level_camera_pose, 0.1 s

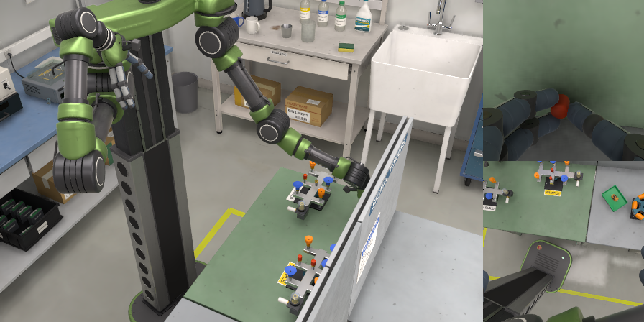R -298 680 1227, 39 92 -5, -25 5 -97, 126, tips 0 -75 146, 12 74 147, -12 74 147. L 448 1404 1485, 19 97 -15, 47 5 88, 5, tips 0 11 145, 12 -13 147, -12 -10 147. Base. Camera 2285, -2 61 80, 100 3 0
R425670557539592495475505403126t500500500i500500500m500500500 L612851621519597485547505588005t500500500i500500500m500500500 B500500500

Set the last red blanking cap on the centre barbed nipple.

L609840623519597484547505588000t500493498i500508497m500505498
